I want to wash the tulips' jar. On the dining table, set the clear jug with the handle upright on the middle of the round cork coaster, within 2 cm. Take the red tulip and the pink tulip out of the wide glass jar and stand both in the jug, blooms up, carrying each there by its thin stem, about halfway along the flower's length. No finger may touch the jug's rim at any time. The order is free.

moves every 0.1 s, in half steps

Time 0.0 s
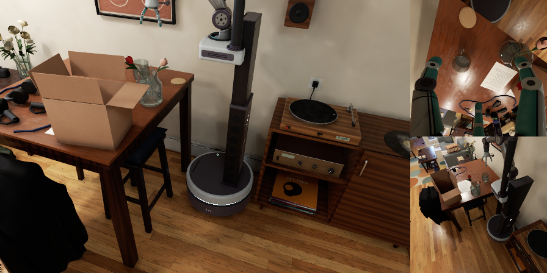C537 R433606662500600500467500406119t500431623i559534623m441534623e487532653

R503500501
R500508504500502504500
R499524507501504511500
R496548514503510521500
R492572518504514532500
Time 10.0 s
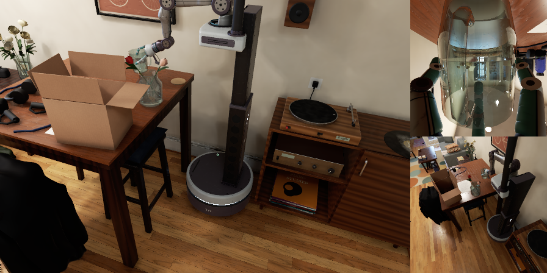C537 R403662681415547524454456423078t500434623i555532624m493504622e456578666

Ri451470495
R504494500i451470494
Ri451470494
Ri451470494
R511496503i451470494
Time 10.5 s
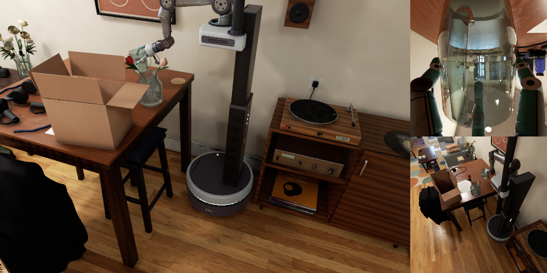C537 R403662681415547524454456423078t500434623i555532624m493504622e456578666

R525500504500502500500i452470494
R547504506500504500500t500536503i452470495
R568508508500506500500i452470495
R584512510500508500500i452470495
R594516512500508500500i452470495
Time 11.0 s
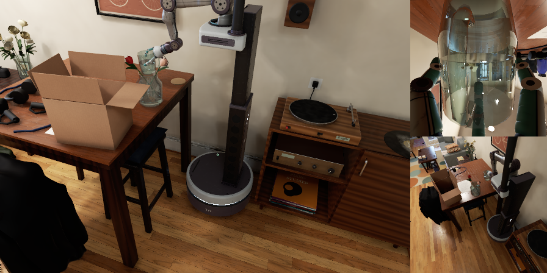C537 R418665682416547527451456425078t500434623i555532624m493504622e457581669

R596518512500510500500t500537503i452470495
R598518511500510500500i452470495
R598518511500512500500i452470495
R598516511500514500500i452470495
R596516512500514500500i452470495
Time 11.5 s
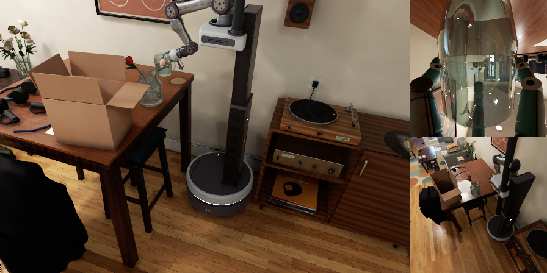C537 R443669685420547536443456431078t500434623i555532624m493504622e461592675

R591516511501514502500i452470495
R577514510501514502500i452470495
R557508507500510500500i452470495
R534504504500506500500i452470495
Ri453470495
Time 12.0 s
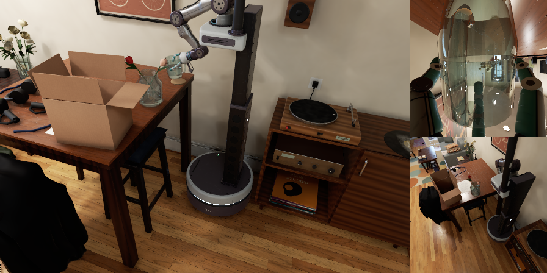C537 R458673686423547543437456436078t500434623i555532624m493504622e468604680

R505498502i453470495
Ri453470495
Ri453470495
Ri453470495
Ri453470495
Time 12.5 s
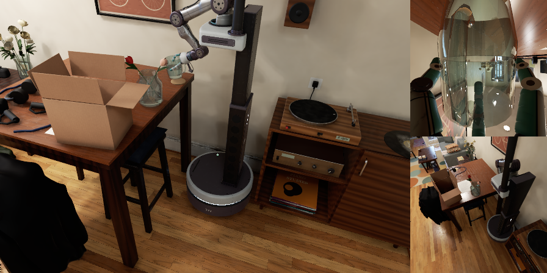C537 R458673686423547544437456436078t500434623i555532624m493504622e468604680

Ri453470495
Ri453470495
Ri453470495
Ri453470495
Rt500538502i453470495
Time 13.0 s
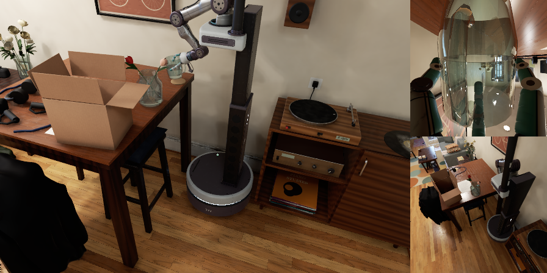C537 R458673686423547543437456436078t500434623i555532624m493504622e468604680

R504498500i453470495
R508508498i453470495
R513518495498500501500i453470495
R517522493i453470495
R517520493i453470495
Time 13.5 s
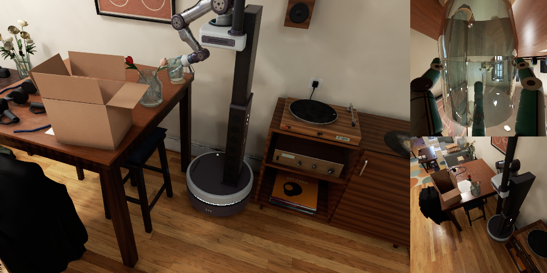C537 R460677685423547543437456436078t500435623i556532624m493504622e470608679

R515516494i453470495
R513514495t500528504i464477501
R510510497t500509503i488492503
Rt500499500i501500500m499501500
Rt500497499i503502499m497502500
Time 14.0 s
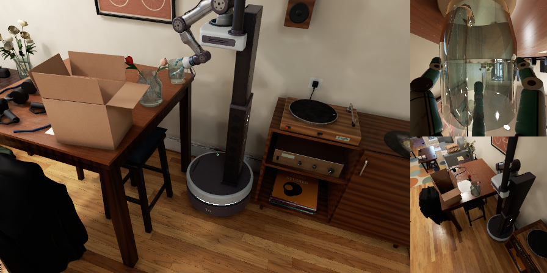C537 R462679684423546543437455436081t500433623i557533624m492504622e471611678

Rt500495499i504502498m495503500
Rt500490497i515509490m475515501
Rt500483491i526515481m455526502
Rt500480486i526515478m443533492
Rt500488491i515509486
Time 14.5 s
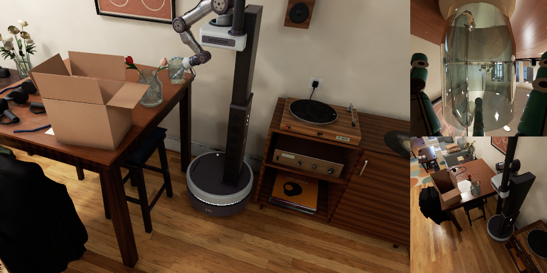C537 R462680684423547543437456436119t500413612i584548605m444532623e471612678

Rt500499499i502501498
Rt500504503i496498504
Ri493496506
Rt500504501i492495506
Ri491495506
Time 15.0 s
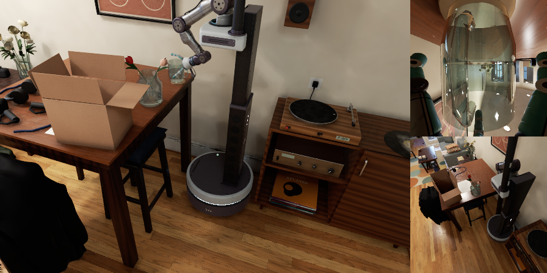C537 R462680684423547543437456436119t500417614i576544611m429541614e471612678

hold
hold
hold
hold
R499500503
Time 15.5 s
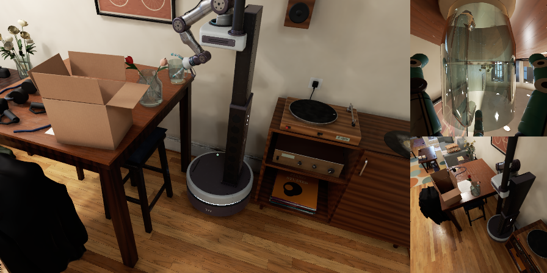C537 R462680684423547543437456436119t500418614i572541614m429541614e471612678

hold
hold
hold
R506492499496500493500
R511486496492500486500
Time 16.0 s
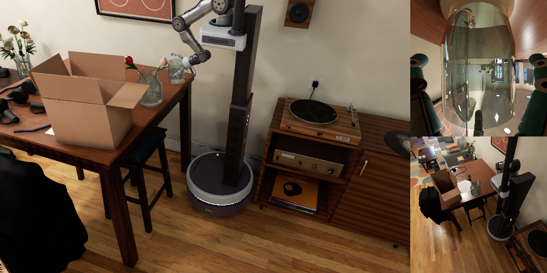C537 R462679683425550542436457437119t500418614i572541614m429541614e471610678

R518478492486500476500
R522472490481500467500
R517464493479500463500t500500501
R504456500478500462500
R489444509478500462500
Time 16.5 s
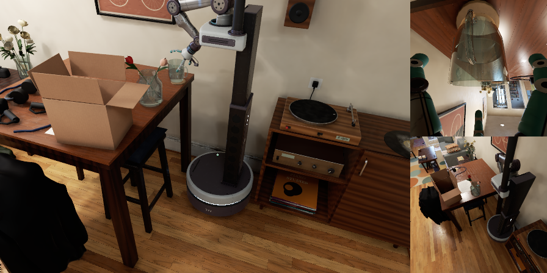C537 R466670681445577531424468444119t500417615i571541614m429541614e464589682

R476430514478500462500t500505504i495497504m504498504
R470416512477502463500t500513508i490494508m509495507
R470406500473506465500t500513508m510494508
R472410470471516473500t500511505i490494506m511494506
R470422439470526480500t500508502i488493503m511494503
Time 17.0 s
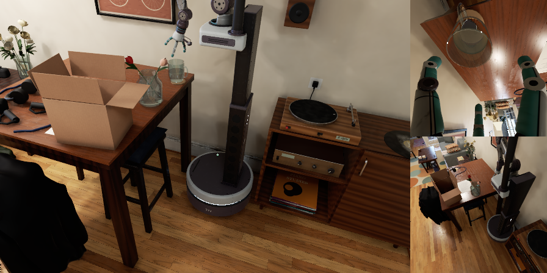C537 R459649679471595514412479456119t500432623i560535622m440535622e468541676

R467434420471534484500t500506500i489494501m511494501
R466440411475538484500t500504500i489494500m511493500
R467444408478540485500t500504500i490494500m511494500
R466446407481542483500t500508500i489494500m511494500
R465450405487544480500t500509500i489494500m511494500
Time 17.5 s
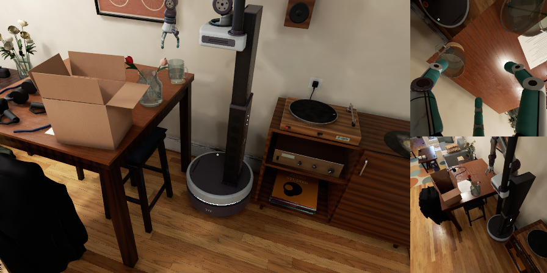C537 R451634656488599502401488494092t500442623i543525623m457525623e474524655

R466454402491544480500t500509500i490494500m511494500
R467462399495548480500t500508500i490494500m511494500
R466468398500552479500t500508500i490494500m511494500
R466474398504554479500t500509500i490494500m510494500
R464480399509556479500t500510500i490494500m510494500
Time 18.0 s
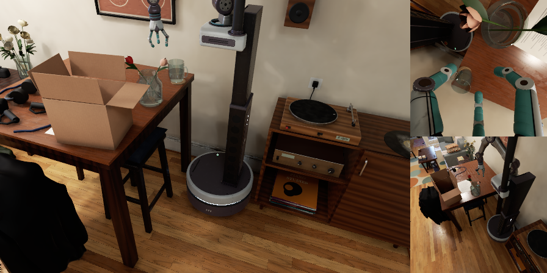C537 R442626629508600502408507539060t500455623i529517623m472516623e474524637

R465486400514558481500t500510500i490494500m510494500
R465494405518556483500t500511500i496497500m504498500
R473524423516548488500t500512500i496497500m504498500
R482556448514534492500t500513500i497498500m503498500
R489576476507518496500t500504499i495497499m504497499
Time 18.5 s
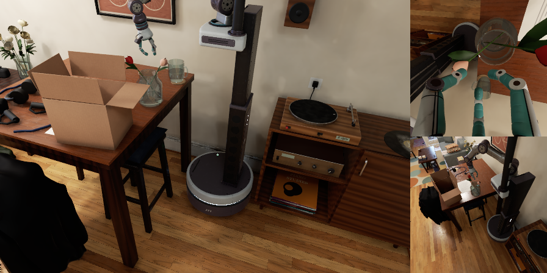C537 R435632609524597510433509573035t500473624i520512623m480512623e466542622

R495578496503508501500t500513495i481489492m518489492
R499564503499502503500t500506498i495497498m505497498
R502544503t500515495i486492493m514492493
R501522502t500498503i509505504m491505504
R503506501t500496503
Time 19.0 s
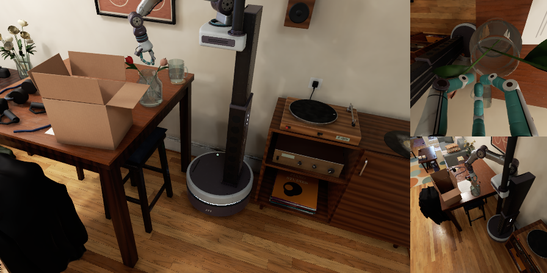C537 R434645609523597510434508575015t500483621i511506620m489506620e462553620

R503500501
hold
R504502503
R510512501
R516524500500502500500
